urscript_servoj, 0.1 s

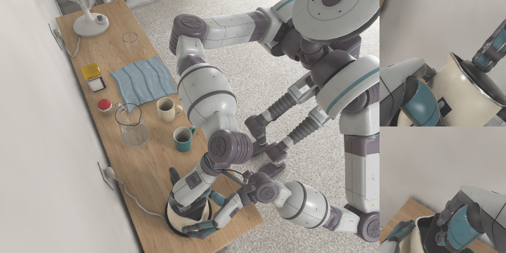R joints 140 2 -89 83 -112 87 -99, 779 254 243, 0 -1 -100, 100 0 0, 13, tips 21 40 153, 30 73 155, 5 76 154. L joints 50 50 -18 128 10 -55 124, 771 252 114, 70 -63 -34, -67 -74 0, 119, tips 22 21 148, 30 -133 152, 6 -130 154. Torso joints 303. Camera 870 424 1011, -23 -45 -86, -89 46 0
servoj([2.4425, 0.0407, -1.5611, 1.4412, -1.9528, 1.5226, -1.7325]) # right
rq_move(227) # right
set_thumb([0.021, 0.040, 0.153]) # right
set_index([0.030, 0.073, 0.155]) # right
set_middle([0.005, 0.076, 0.154]) # right
servoj([0.8782, 0.8663, -0.3175, 2.2308, 0.1701, -0.9668, 2.1556]) # left
rq_move(0) # left
set_thumb([0.022, 0.021, 0.148]) # left
set_index([0.030, -0.133, 0.152]) # left
set_middle([0.006, -0.130, 0.154]) # left
set_torso([0.303])

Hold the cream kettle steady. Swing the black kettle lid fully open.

servoj([2.4380, 0.0546, -1.5516, 1.4531, -1.9511, 1.5106, -1.7284]) # right
rq_move(255) # right
set_thumb([0.022, 0.051, 0.149]) # right
set_index([0.030, 0.066, 0.152]) # right
set_middle([0.006, 0.071, 0.152]) # right
servoj([0.8821, 0.8596, -0.3222, 2.2297, 0.1609, -0.9737, 2.1543]) # left
rq_move(3) # left
set_thumb([0.022, 0.005, 0.152]) # left
set_index([0.029, -0.120, 0.156]) # left
set_middle([0.006, -0.125, 0.155]) # left
